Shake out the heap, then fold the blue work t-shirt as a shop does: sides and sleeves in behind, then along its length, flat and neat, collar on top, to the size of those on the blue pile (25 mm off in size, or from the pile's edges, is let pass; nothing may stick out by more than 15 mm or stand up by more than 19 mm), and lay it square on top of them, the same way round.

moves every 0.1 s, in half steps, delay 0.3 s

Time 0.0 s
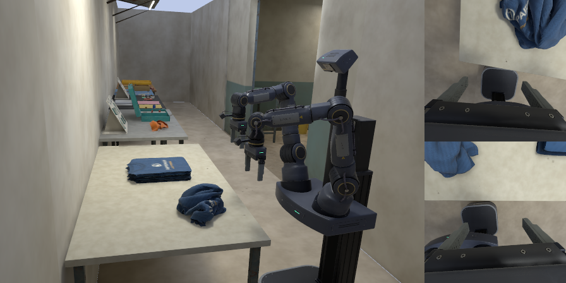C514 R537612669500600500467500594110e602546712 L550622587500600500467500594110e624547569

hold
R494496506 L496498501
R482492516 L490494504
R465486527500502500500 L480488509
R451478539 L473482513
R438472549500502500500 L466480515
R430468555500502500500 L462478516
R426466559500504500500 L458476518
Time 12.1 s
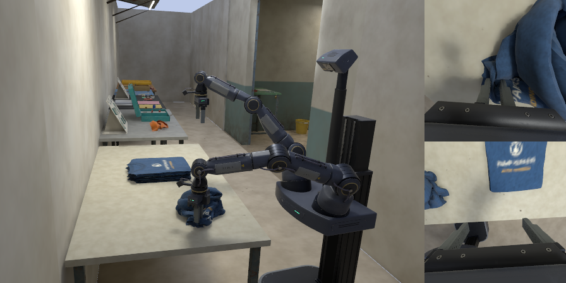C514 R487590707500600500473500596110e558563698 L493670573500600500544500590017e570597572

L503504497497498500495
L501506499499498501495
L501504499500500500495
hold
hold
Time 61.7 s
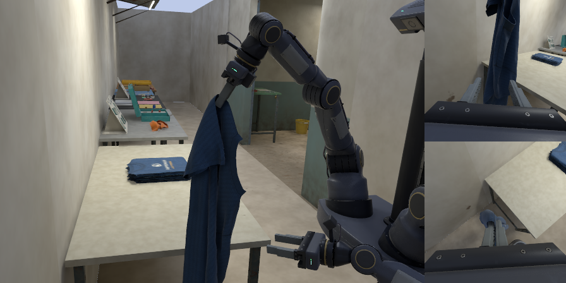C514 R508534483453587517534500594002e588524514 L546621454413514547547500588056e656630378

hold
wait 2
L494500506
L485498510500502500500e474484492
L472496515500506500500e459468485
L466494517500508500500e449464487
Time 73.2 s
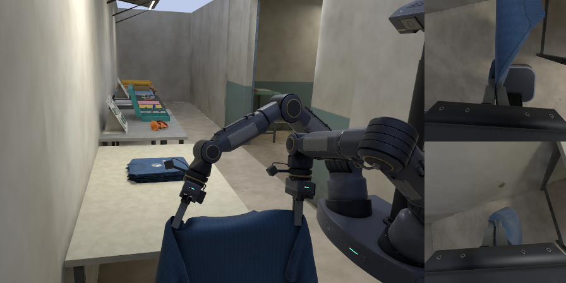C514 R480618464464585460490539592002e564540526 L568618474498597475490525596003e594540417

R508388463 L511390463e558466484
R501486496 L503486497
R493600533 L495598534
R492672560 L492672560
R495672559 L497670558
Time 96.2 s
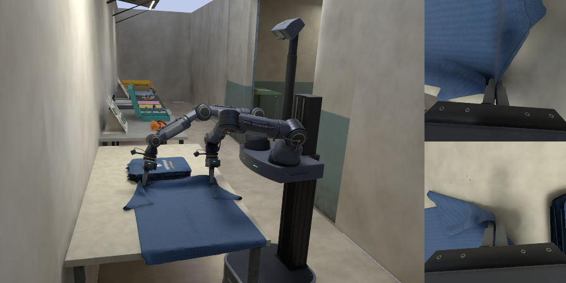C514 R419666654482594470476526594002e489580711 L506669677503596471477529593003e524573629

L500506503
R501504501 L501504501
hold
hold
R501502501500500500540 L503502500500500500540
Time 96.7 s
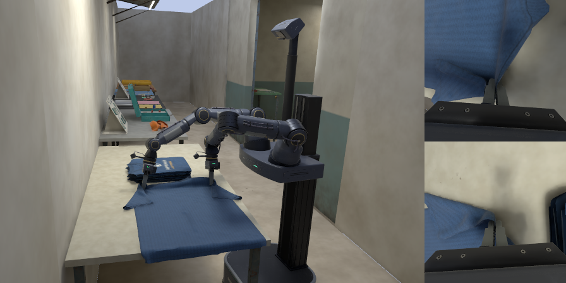C514 R418672656482594469476526594002e489584712 L506672678502596471477529593003e523575631

R501502501500500500540 L503502500500500500540
R501502501500500500540 L501502501500500500540
R500500500501500501540 L501502501501500501540
R501500499501502501540 L503502500501500501540
R503498497499500501530 L501500499
R503500500
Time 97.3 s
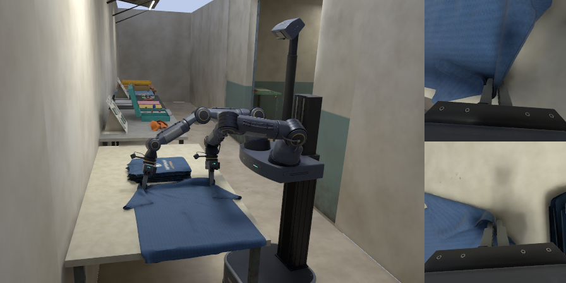C514 R418672656482594469476526594013e488584712 L506672678502595470477529593017e523575631

R501502504500500500500
hold
hold
hold
hold
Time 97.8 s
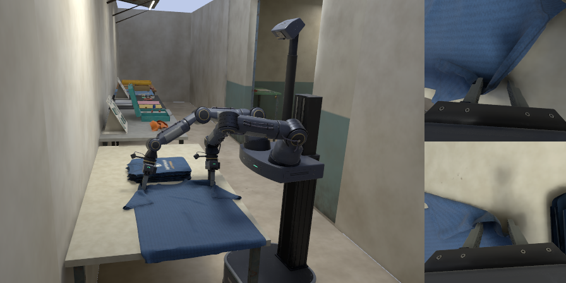C514 R418672655482593469477526594049e489583712 L506672677502596471477529593049e523575631

R500490506 L501490504
R500474508 L500474506
R500452508 L500454506
R502442507 L500442506e507472496
R500436506 L500438508
R499436507 L500438508
R500448506 L502450507
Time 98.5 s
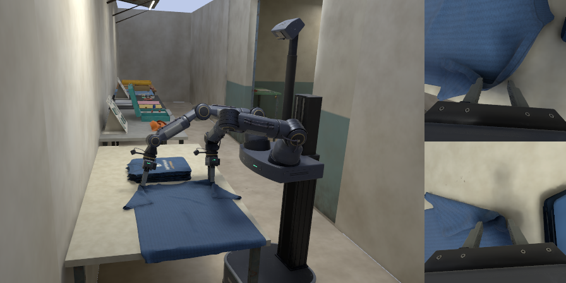C514 R418665657482593469477526594050e489579713 L506665678502596471477529593050e524572631

R501462504 L501462504
R503482503 L500480503
R501492501
hold
hold
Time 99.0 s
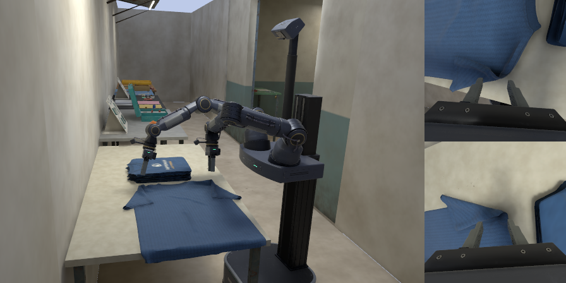C514 R417652658482593469477526594050e490569715 L506652680502596471477529593050e526564630

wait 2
R510486501 L504492490
R520470503 L507484479
R530450504 L509472467
R537440505 L511466457
R544428504 L511458449
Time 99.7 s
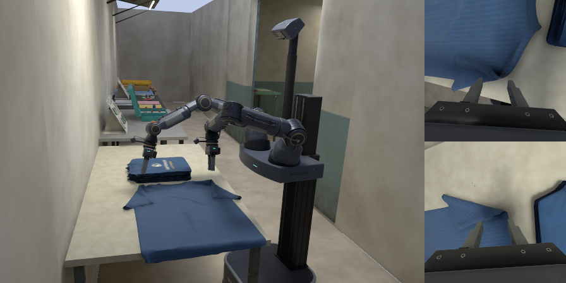C514 R418650658482593469477526594050e490567715 L506651679502596471477529593050e526563629

R548418505 L513454443
R550416506 L515454442
R551418508 L515454442e542472449
R557420505 L515456439
R561424506501500499509 L513458438499500499509
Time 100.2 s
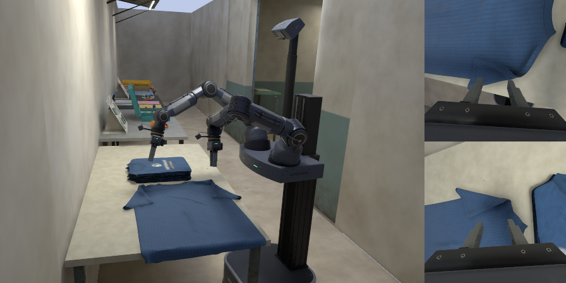C514 R428633660481593469477526594050e496549720 L508641667502596471477528593050e533555618

R568430505507500496500 L512462433
R574440508510498493517 L512468433500500500517
R581446506513498493500 L512472431
R584448506513498493508 L512472431500500500509
R585448505513498493500 L513472429
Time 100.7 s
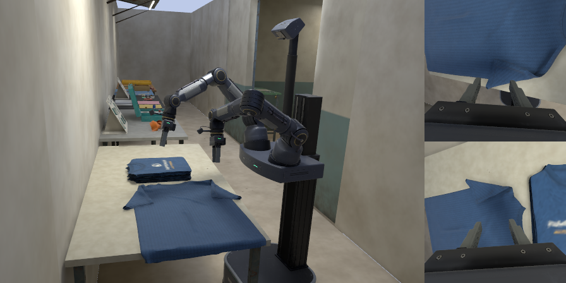C514 R444613661483594472477524594062e508531725 L511630650502596471477529593065e546547606

R585448507513500493509 L515474428499498499508
R585448507513500493500 L513474429e558486470
R585448507513498493508 L513474429499500501508
R584448506513498493500 L512474431
R584446506511498491508 L512474431500500500508
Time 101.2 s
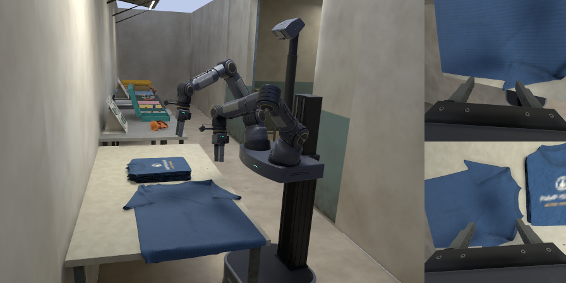C514 R465600663489598482477515596084e521519727 L514623632503596471477529593084e561541596

R586448506513498490500 L512474428
R584450506513498493507 L512474431499500499507
R578452506511498494500 L510476435
R569456506510500493503 L511478443499500501503
R555466506508500494500 L508482455
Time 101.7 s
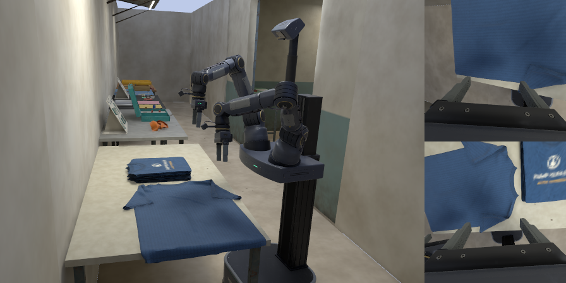C514 R486586664496600492476506597106e532513731 L517616613502596472477528593106e577537590

R541476504507500496500 L507488467
R523488503 L504494484
hold
L501500501
hold
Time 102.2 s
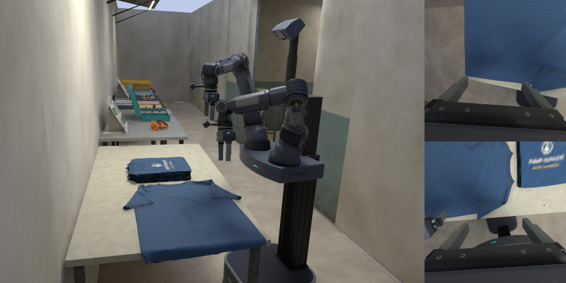C514 R501577665500600500476500597110e539510733 L519612601502596471477529593110e587534589

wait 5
L500500500
L496500499499500501500
L490500493496498507500
L481500488495496514500
L473498482493494518500
L467496479490494524500
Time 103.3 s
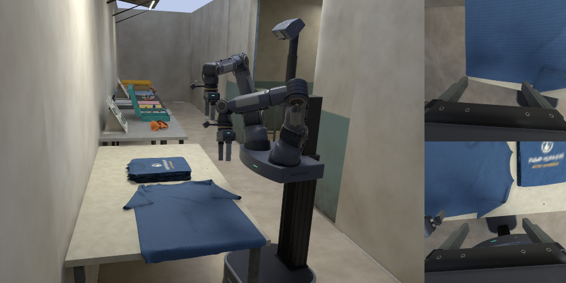C514 R501577665500600500476500597110e539510733 L519612600502596471477529593110e587534589

R500502503 L457492475489494531500e509484511
L450486471488496536500e512478517
L446480470489498537500e512478520
R501500501 L442476471489500543500e514478520
L440468472491502547500e517476520
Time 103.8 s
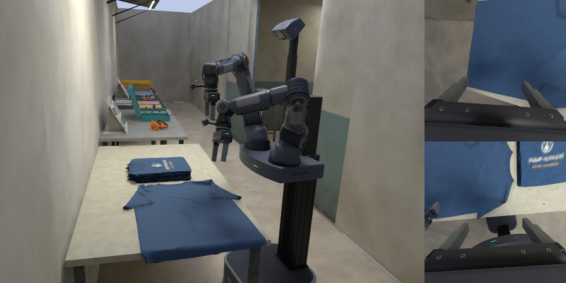C514 R501577665500600500476500597110e539510733 L511611595486592464467530589110e588532590

L442462480494506547500e519476521
L442458488496510547500e519474524
L445454499498516545500e520474528
L453452511502522541500e523474528
L462454522506528537500e523476528
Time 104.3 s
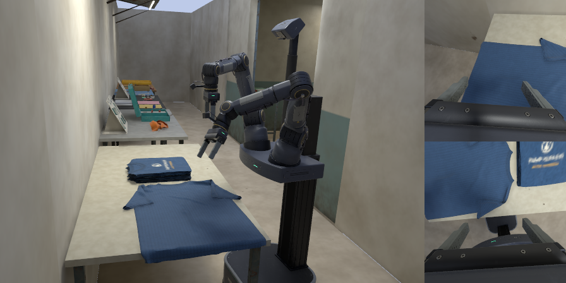C514 R501577665500600500476500597110e539510733 L496604588454578457457523587110e592527595

L469458534510532532500e520476528
L475462546513534527500e519478527
L484464554517538520500e516482527
L492466557519540512500e514484525
L499470555518540504500e509486520
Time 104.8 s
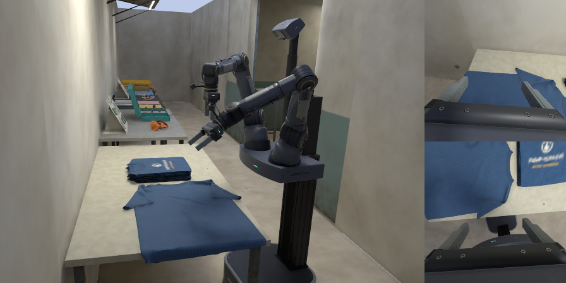C514 R501577665500600500476500597110e539510733 L484593591423557472470507595110e597520602

L508476552518540496500e504490516
L516484544518540484500e500492511
L524492529515534476500e494496509
L533498515511528469500e492496509
L542504499504520462500e490498507
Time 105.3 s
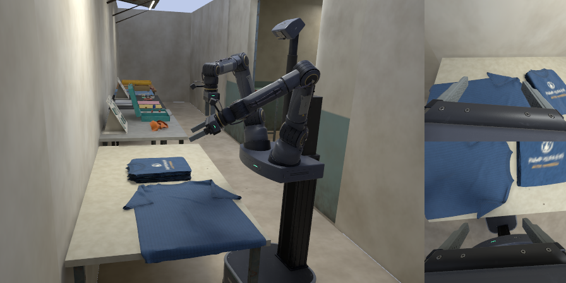C514 R501577665500600500476500597110e539510733 L482584605415552509504489599110e600516608

L551506482501514456500
L556506465497506452500
L560504453492498451500
L564500445487490451500
L566496441485484452500
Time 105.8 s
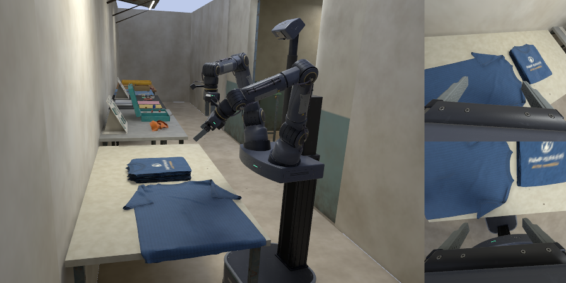C514 R501577666500600500476500597110e539510733 L491584607438572531521477595110e598515610

L564490440484482456500
L561486440484478459500
L557482447484478465500
L552480453485478469500
L546480461486480475500
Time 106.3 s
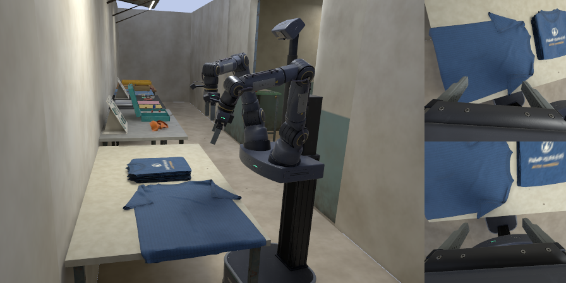C514 R501577665500600500476500597110e539510733 L507583592472594518502482598110e595515612

L538482470488482480500
L527484478491486486500
L518490487494492489500
L510496493497496494500
hold
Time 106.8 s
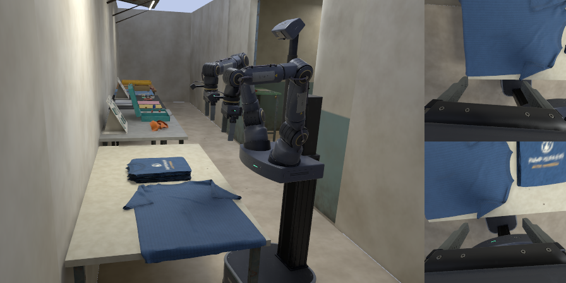C514 R501577665500600500476500597110e539510733 L520578580495600503480496598110e593514613

L501500501
hold
hold
hold
R504508499500494500500 L506508500500506500500
R504518496500488500493 L511518494500512500493
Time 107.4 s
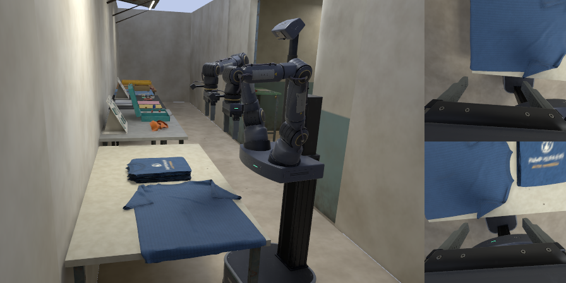C514 R501577665500600500476500597110e539510733 L523577578500600500476500597110e592514613

R506530491500480500500 L518530490499520501500
R506538489500474500488 L522538486499526501488
R507546487500470500500 L525544486497532500500
R507550484500468500482 L528550483497534500482
R510552484500466500500 L529550484499534501500
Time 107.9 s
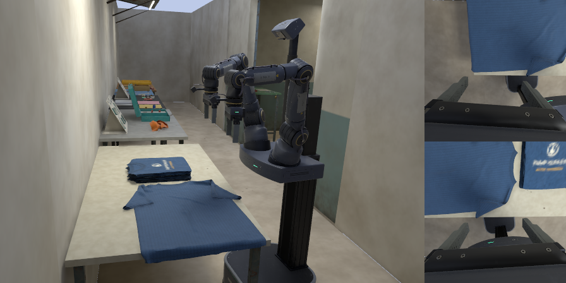C514 R501581664500600500466500594110e538510732 L525582576500600500486500599110e594514612

R510552484499466501495 L531552483500534500494
R507552484499466501500 L529552481500536500500
R507550484500466500494 L528552483499536501495
R508552483500466500500 L528552483499536501500
R508550483499466499495 L528550483497534500494
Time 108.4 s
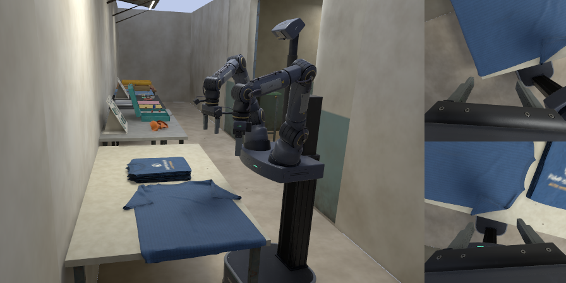C514 R503594660500600500440500580087e535512728 L532594571499600499516501599086e597515611

R507552484499466499500 L529552481497536500500
R507552484500466500494 L531552483499536501494
R508552483499466501500 L531552483499536501500
R507550484499468501495 L528550483499534501495
R508552486500466500500 L528550483499534501500
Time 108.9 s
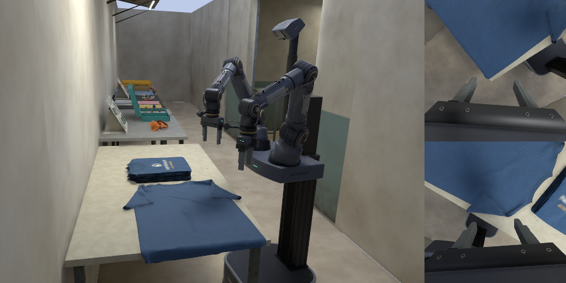C514 R505608655501600500419500558070e530516722 L539608566498600498547502588069e598516609

R510552484500466500494 L528552483499536501494
R507550484500466500500 L528552483497536500500
R507550484500466500495 L528550483497534500494
R507550484499468501500 L528550483499534501500
R510552484499468501494 L528550483499534501495
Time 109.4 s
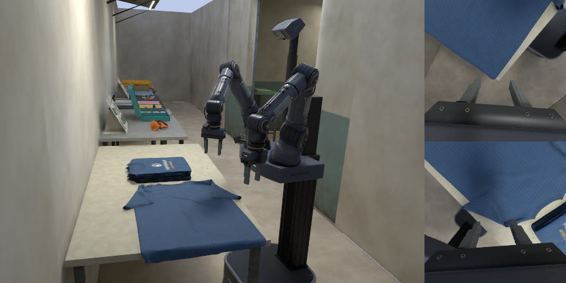C514 R506621651500600500405500531059e525521715 L546621562496600498572504569058e598518605

R508552483500466500500 L531552483499536501500
R507552484499466499496 L528552483497534500495
R506558489499470499500 L525558486497532500500
R504566490499474501500 L521566490499530501500
R504576493499484501500 L515576493500518500500
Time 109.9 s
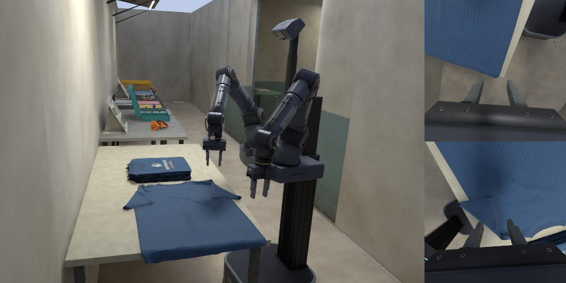C514 R508634646500600501400500501044e520528708 L553635557495600499590505543042e598523598

R503584497 L510586496
R501588501500500500500 L503588500
R500580503 L501582501
R501562501 L501564501
R500546503 L501548501
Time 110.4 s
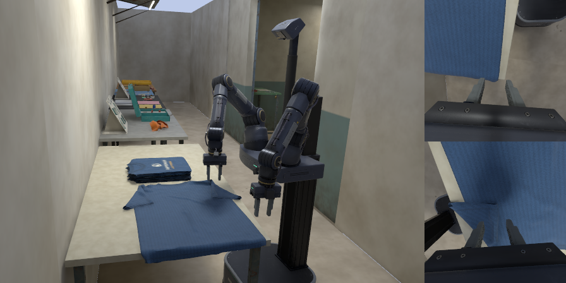C514 R509654644500600500401500486044e516538700 L557654554495600499596505527042e596532589

R500524503 L501524501
hold
R501500501
hold
R501502501 L500502503
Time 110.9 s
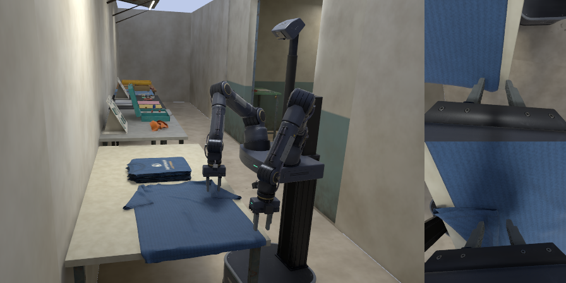C514 R509666644500600500401500486044e514547693 L557667554495600499596505527042e591542582

R504516501 L500516503
R506530503 L501528501
R504526501 L501522501
hold
R500500503 L501500501
hold
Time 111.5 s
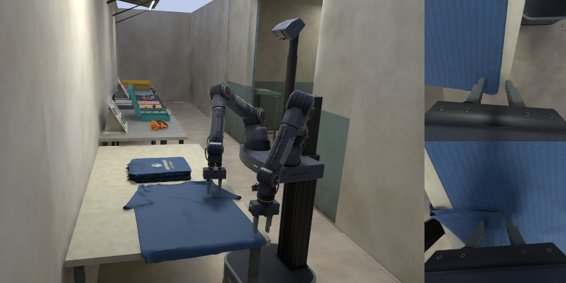C514 R509670644500600500401500486044e514549692 L557671554495600499596505528042e590544581

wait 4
L501502501
L501504501
L501506501
L501506501
L500506503
L500506503
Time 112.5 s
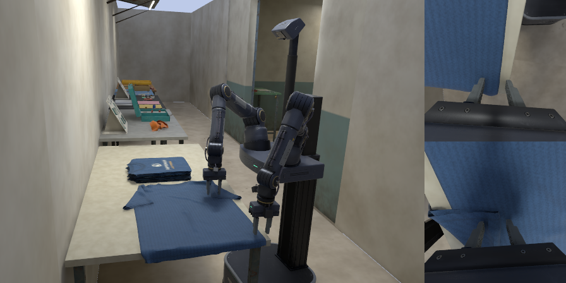C514 R509670644500600500401500486044e514549691 L557671554495600499596505528042e589545580

L500506500
L500506500
L501504501
L501506504
L501506501
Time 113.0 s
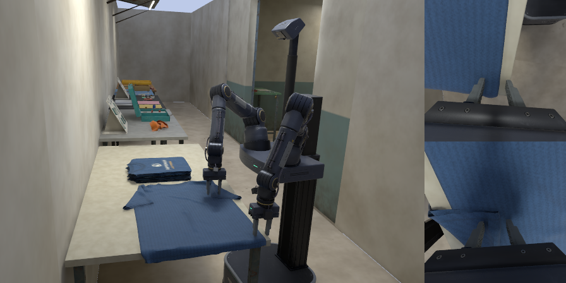C514 R509670644500600500401500486044e514549691 L557673554495600499596505528042e589546579

L500506503
L501500501
hold
hold
L500500503
hold
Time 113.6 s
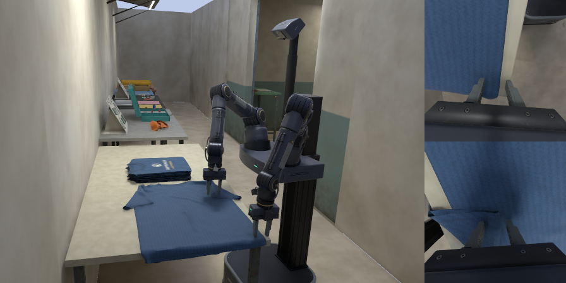C514 R509670644500600500401500486044e514549691 L557674554495600499596505528042e588547579

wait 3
R501502501
R501504501
R501506501
hold
R500504503
R500504503
R500506503
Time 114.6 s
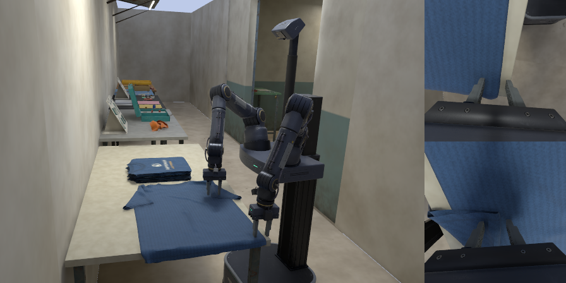C514 R509671644500600500401500486044e514550691 L557674554495600499596505528042e589547579

R501506501
R501506501
R501506501
hold
R501506501
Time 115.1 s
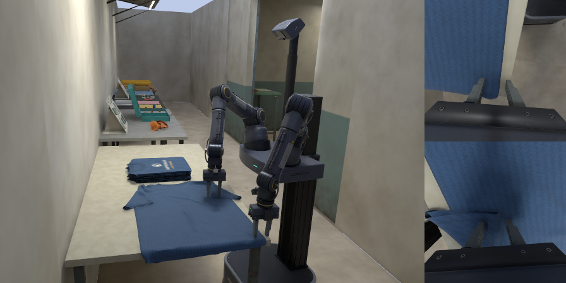C514 R509672644500600500401500486044e514551690 L557674554495600499596505528042e589547579

R501506501
R501506501
R501500501
hold
hold
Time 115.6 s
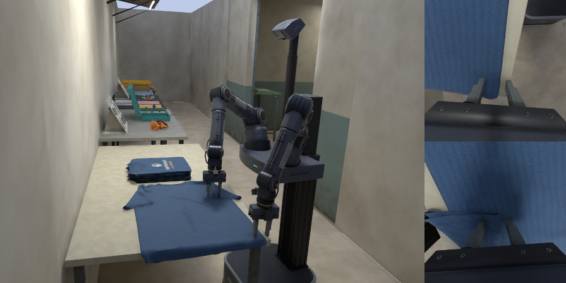C514 R509673644500600500401500486044e513552690 L557674554495600499596505528042e589547579

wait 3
R503500503500500500494
R506498503500500500490
R509500503500500500490
R509500503500500500482
R509500503
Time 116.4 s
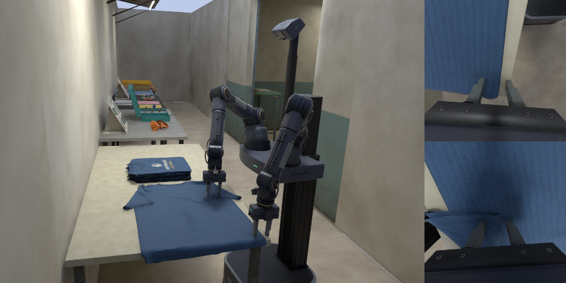C514 R509673644500600500401500486044e513552690 L557674554495600499596505528042e589547579

R509500503499500501486
R509500503
R509500503500500500493
R507500501
R509500503500500500493
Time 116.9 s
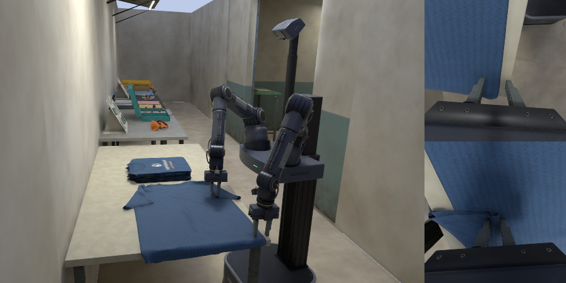C514 R511673644500600500401500486020e515551689 L557674554495600499596505528042e589547579

R511500503500500500493
R511500503
hold
R503502503500500500495
hold
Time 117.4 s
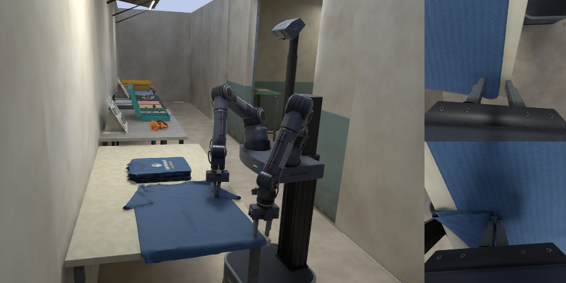C514 R513673644500600500401500486004e516550689 L557674554495600499596505528042e589547579

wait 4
L501502501
hold
L501504501500500500494
R501500501
L501502501
hold
hold
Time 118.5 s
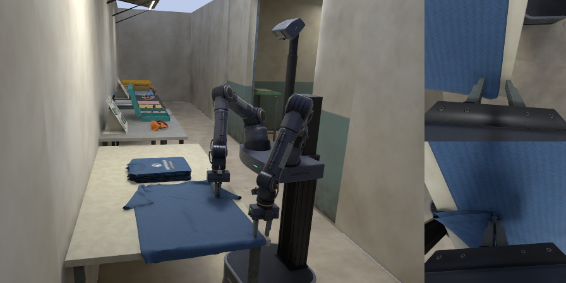C514 R514673644500600500401500486003e516550689 L557674554495600499596505528042e589547579

hold
L500502503500500500494
hold
L501504501
hold
L501502501500500500494
